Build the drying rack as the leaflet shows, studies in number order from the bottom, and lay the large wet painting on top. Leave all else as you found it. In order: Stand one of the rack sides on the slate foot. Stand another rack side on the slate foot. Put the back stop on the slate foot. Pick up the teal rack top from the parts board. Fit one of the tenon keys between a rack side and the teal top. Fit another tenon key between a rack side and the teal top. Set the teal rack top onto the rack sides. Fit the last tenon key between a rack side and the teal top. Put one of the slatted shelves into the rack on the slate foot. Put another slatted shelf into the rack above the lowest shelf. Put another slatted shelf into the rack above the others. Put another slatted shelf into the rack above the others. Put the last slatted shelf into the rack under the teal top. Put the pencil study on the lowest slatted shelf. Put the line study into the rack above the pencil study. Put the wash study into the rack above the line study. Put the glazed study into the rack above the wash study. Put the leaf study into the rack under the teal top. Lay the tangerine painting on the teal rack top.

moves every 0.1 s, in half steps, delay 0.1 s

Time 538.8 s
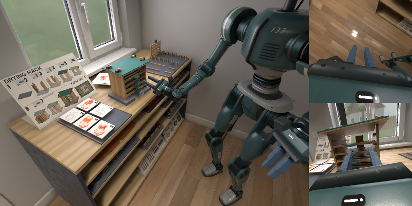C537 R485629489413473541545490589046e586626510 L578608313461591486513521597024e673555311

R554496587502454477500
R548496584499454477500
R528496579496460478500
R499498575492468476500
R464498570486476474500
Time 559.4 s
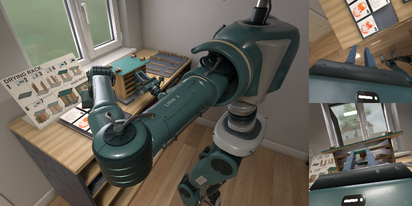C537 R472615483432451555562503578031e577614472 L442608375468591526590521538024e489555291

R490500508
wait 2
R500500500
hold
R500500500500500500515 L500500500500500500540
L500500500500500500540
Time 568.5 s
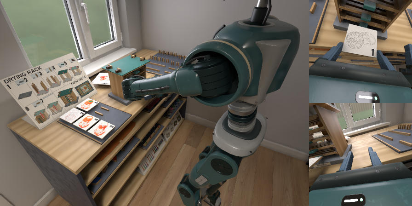C537 R512645516421500561561501579046e619607494 L491646468438561549561499579099e479586388

L467500527
L456500533
L454498536
L454498536501502499500
L455500535
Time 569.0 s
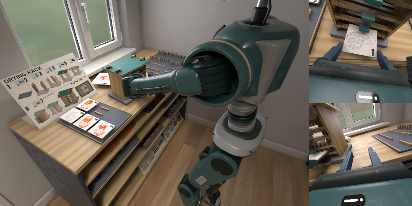C537 R512645516421500561561501579046e619607494 L482646475438561548561500579099e479584390

L458502532
L462504530500500500500
L470506524
L478504518
L486504512
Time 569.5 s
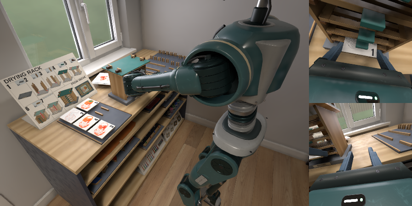C537 R512646516421500561561501579046e619607494 L471647484438562549561499579099e480583392

L490502508
hold
hold
hold
L499500499500500500510
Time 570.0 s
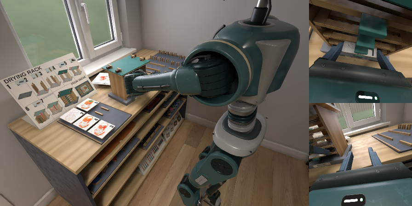C537 R512645516421500561561501579046e619607494 L469648485439562549562499579099e481583393

L500500500500500500507
L500500500
hold
L503500497
L511500491
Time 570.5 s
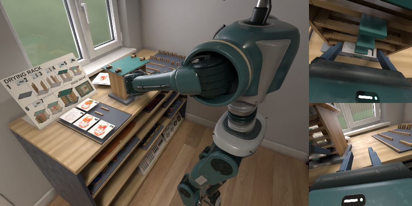C537 R512645516421500561561501579046e619607494 L469648485439562549562499579106e481583393

R499500499 L520498483
R496500496 L530496473
R484500485 L528496460
R470500470 L514498446500498500500e477492471
R451500453 L488500435500496500500e470490456
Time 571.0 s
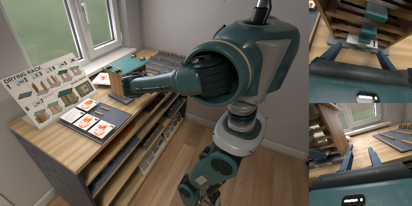C537 R510646514421499561561501579046e617608494 L474647479439562549562499579106e479584390

R433500437 L461500427500494500500
R421500423 L441506419501494499500
R417500416e420530452 L425506416501494499500
R420500419e420522452 L418506418501494499500
R424500426e424516450 L414502425500494500500
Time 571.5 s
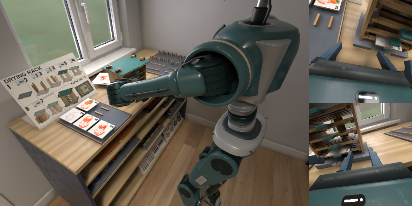C537 R490646495421499561561501579046e602616484 L461648457437562546557497582106e469581373

R436500437 L409498434500494500500
R451500453 L403494447500494500500
R466500469 L394492456
R478500480 L389490461499496501500
R488500489 L391490466499494501500e493476475
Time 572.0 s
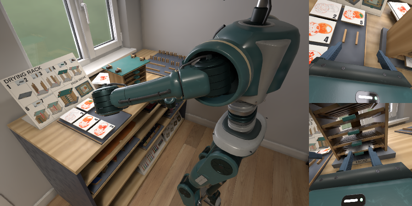C537 R477646481421500562562501579046e586619472 L435647441434562544554498584106e464575354

L389492467e494478486
R500500500 L391494466499496501500
L393496463
L404498466500496500500
L414500470
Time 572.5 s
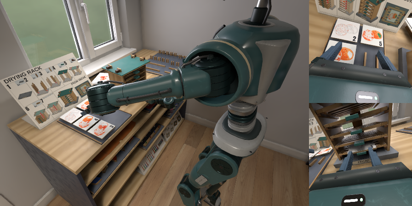C537 R476646480421500561561501579046e585619471 L406645432432561541550499586106e463570350

L429500477499498501500
L444500481
L463498488
L476498491500498500500
L486500495
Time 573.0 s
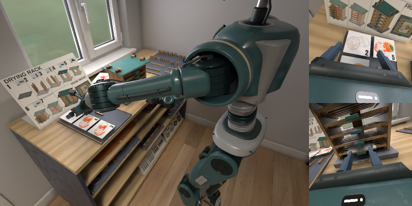C537 R476646480421500561561501579046e585619471 L391645427432561539549499587106e463570352

hold
hold
hold
R499500501 L499508501
R495500506 L496516502
R488498511 L496528504
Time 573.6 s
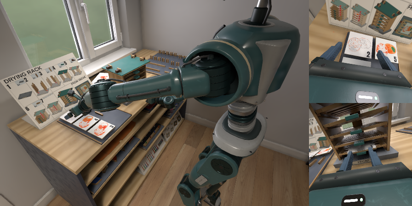C537 R476646481421500561561501579046e585619471 L389646426431561539549499587106e463571354

R484498512 L494536503
R480498517 L494538503
R477500520e476488503 L496534502
R476500521 L499526501
R474500520 L500516500
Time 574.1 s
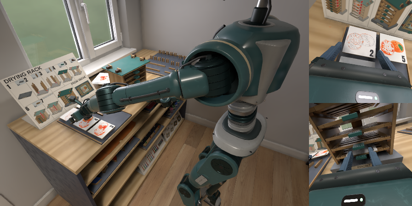C537 R470645485421500561561501579046e581617471 L388655427431561539549499587106e465577359

R477500517
R481498515
R488498511
R490500508
hold
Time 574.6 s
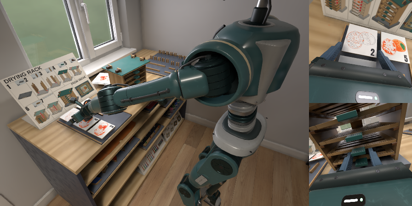C537 R465645489421500561561501579046e576615470 L388656427431561539549499587106e466579360

R499500501
hold
hold
L500500500500500500482
hold
hold
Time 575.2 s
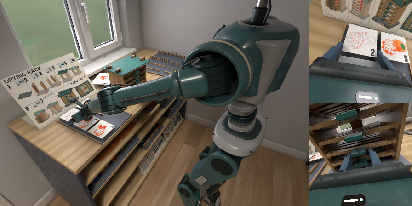C537 R465645489421500561561501579046e575614470 L388656427431561539549499587101e466579360

hold
R501500499
R508500494 L500494500
R518500486 L500486500
R533500476 L500478500
R544500467e536514508 L504476501
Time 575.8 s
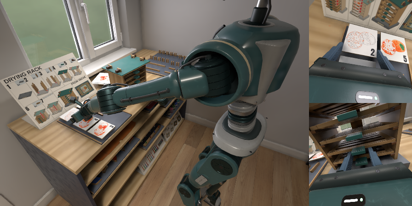C537 R467645488421500561561501579046e577615470 L388655427431561539549499587099e465578359

R551500468e540512512 L518474501
R550498478501500501500 L538476502500502500500
R550494505 L567480504
R551492530 L589480506500504500500
R562486556e563488552 L605480509503504500500
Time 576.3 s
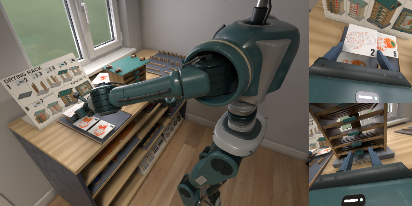C537 R480645482421499561561501579046e589619474 L396649427432562539549500587099e463573351

R571484573e574478562 L612480510503504500500
R578480584e580470564 L619482508501504501500
R576480583500500500500e579466556 L618480510500504500500e499496486
R572482576e573462547 L618482510500504500500e500498497
R566484570 L618480510501504501500
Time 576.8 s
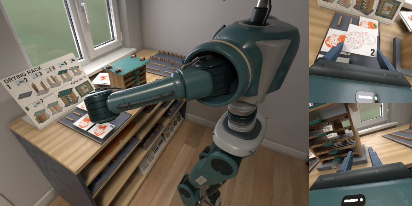C537 R498640501421499561561500579046e608613489 L426643430433561542553499585099e464571342

R552488556 L618484510
R540492542 L618484516501504499500
R525496526 L612486526
R515498516 L609490537499504499500
R506498508 L607496551e511528589
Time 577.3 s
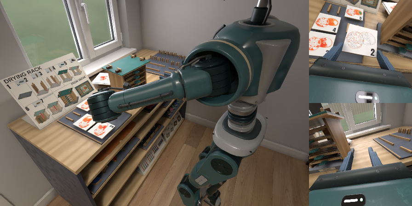C537 R511637515421499561561500579046e621605496 L457638434434560545555498583099e464575347

L598498562497504500500
L587498574
L577500578499504499500
L563502579499506499500
L549500574500506500500
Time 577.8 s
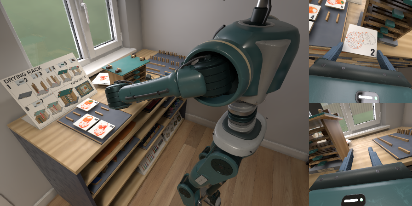C537 R512637516421499561561500579046e622605496 L483638451436562546558499582099e470583372

L536500562
L525500547500504500500
L514500532
L509500519
L505500510
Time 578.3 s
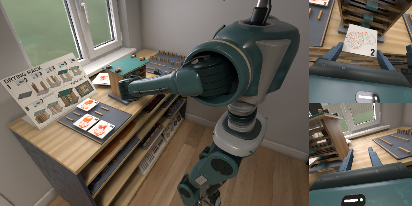C537 R512637516421499561561500579046e622605496 L491638466437562548560500580099e477585386

hold
hold
hold
L494500503
L488500511
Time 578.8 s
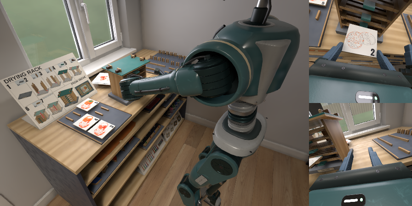C537 R512637516421499561561500579046e622605496 L492638468438562548561499579099e478585387

L475498518
L466498526
L458498532
L454498536
L452500538
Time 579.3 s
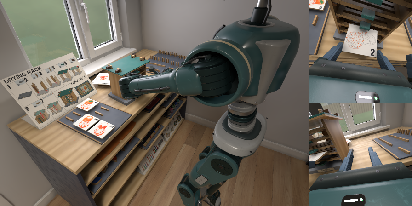C537 R512637516421499561561500579046e622605496 L483638474438562548561499580099e477583388

L454502536
L459502533e504488514
L463504529
L469504523
L475504518
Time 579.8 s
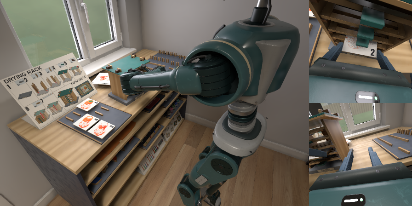C537 R512637516421499561561500579046e622605496 L472639483438562548560500580099e478581391

L486502512
L493502507
hold
hold
hold
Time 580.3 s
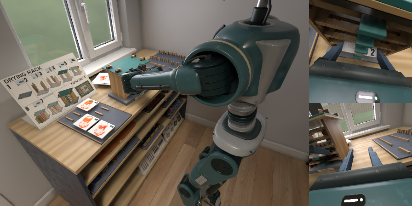C537 R512637516421499561561500579046e622605496 L469639485438562548561499580099e479581392

L499500499500500500510
L499500499500500500507
L500500500
hold
L504500498
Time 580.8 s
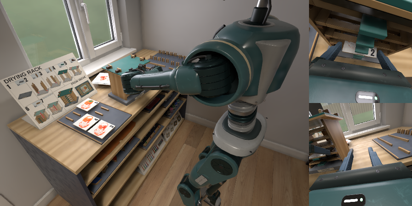C537 R512637516421499561561500579046e622605496 L469639485438562548561499579106e479581392

L511498491
R499500499 L520498481
R496500496 L530496470
R485500484 L529496456
R470500470e471512493 L518498438500498500500
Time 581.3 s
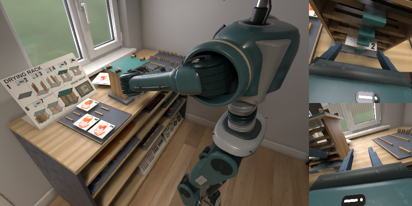C537 R511637515421499561561500579046e621605496 L474638480438562548561499579106e478581390

R450500451e452522484 L499504421
R433500437e438532470 L474508409499496499500
R421500423e426536460 L456510400499494499500
R418500418e420534454 L444510395500494500500
R420500419e418528450 L441512392500494500500
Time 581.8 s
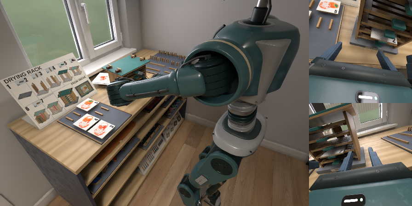C537 R497637502421499561561500579046e608612490 L471639460437562546559499581106e470581373

R426500427e425522451 L441512392500494500500
R436498439e436514455 L442512391500494500500
R451500453e450508463 L441512392500494500500
R466500466 L441510392499494501500
R479500478 L444510395499494501500
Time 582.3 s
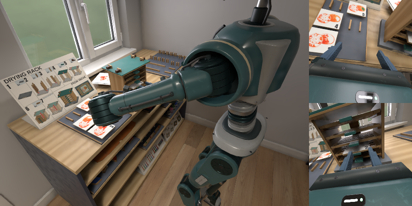C537 R479637483421499562562501579046e589617477 L455642430434562543554499584106e465576344

R489500488 L446510402500494500500
L450510412500494500500
R500500500 L460508426
L469506442500496500500
L477504460
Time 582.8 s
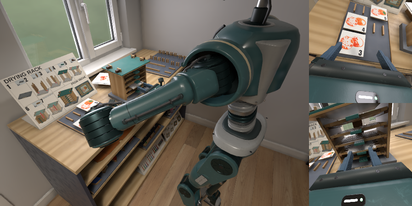C537 R476637480421499561561500579046e586617475 L442645405432562540550500586106e469570321

L486502477
L492500488
L497500494
hold
hold
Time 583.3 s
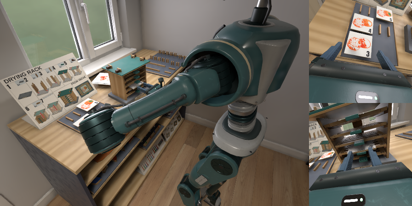C537 R476637480421499561561501579046e586617475 L438645399432562539549499587106e471569316

hold
R497500503 L499508501e495498509
R495500506 L497516503
R488500511 L494526503
R484498512 L493534505
R480498517 L494538503
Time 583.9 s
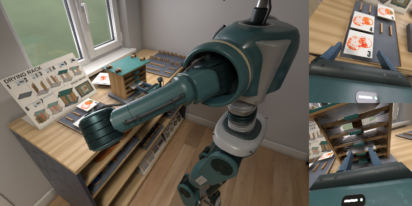C537 R475637482421499561561501579046e585617475 L437648399432562539549500587106e470569318

R475498518 L496534502
R474500520e477486501 L499526501
R474500520 L499514501
R477500520 L500506500
R481500515
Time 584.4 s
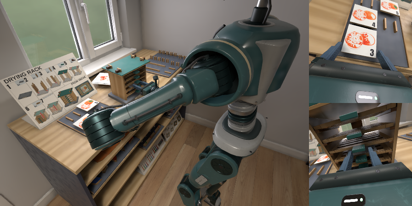C537 R468637487421499561561500579046e580615475 L436656400432562539549499587106e469573322

R485500511
R490500508
L500500500
hold
hold
L500500500501500501482
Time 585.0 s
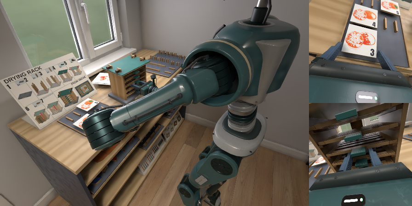C537 R465637489421499561561501579046e577613474 L436656400432562539549499587106e469573322

hold
hold
hold
R504500496 L500496500
R512500489 L500490500
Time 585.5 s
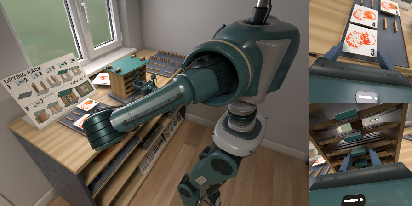C537 R465637489421499561561501579046e577613474 L436656400431561539549499587099e469573322

R525500482 L504482504
R540500471e531512507 L515472513
R547500467e536512508 L528466528
R548500471e539512508 L542464546500502500500
R548496492e542508516 L558466561499504499500
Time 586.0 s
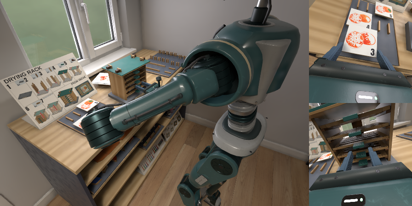C537 R474637482421500561561501579046e584616475 L441650404431561539549499587099e469572322

R550494519e548500527 L570470572499506499500
R557488544e559492542 L578472581500506500500
R567484566e571482553 L579474583500506500500
R575482579e579472558 L578472581500506500500
R578480584e585464555 L579472583500506500500
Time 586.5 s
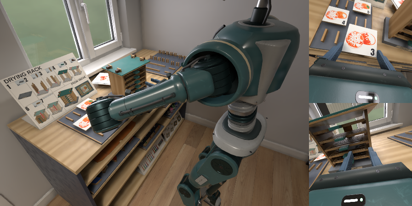C537 R490634492421500561561500579046e598615484 L460642424434562543554499584099e465576338

R576482580e580462548 L578474581500504500500
R570484574e573460542 L575474584500504500500
R560486562e561462531 L571472586500506500500
R545488549 L567472587501506499500
R531492534 L558476585501506499500
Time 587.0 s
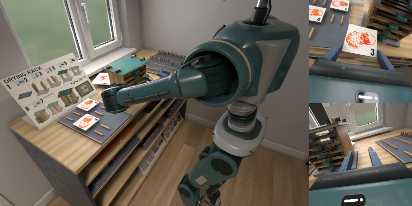C537 R508629511421499561561500579046e619605497 L480634447436562545557499582099e467581364

R521496522 L548480578500506500500
R511498512 L536482568
L528486552501504501500
L519490539
L511494524
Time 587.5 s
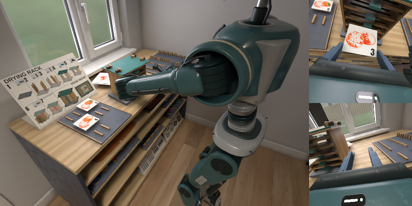C537 R512628516421499561561500579046e624602498 L491630466438562548561499579099e475582384

L508496512
hold
hold
hold
L493500505
L486500509
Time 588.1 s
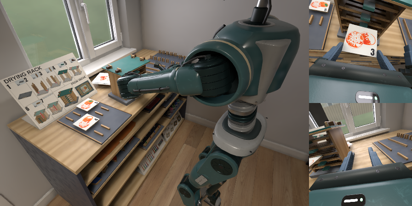C537 R512628516421499561561500579046e624602498 L492629468438562548561499579099e476582387

L475500518
L466500526
L458498532
L454498536
L454500536500502500500
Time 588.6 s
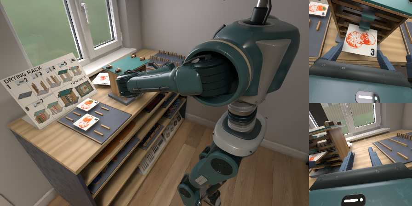C537 R512628516421499561561500579046e624602498 L483629474438562548561499579099e476581387

L455500535
L459502533500500500500
L463504529
L470506524
L475504518
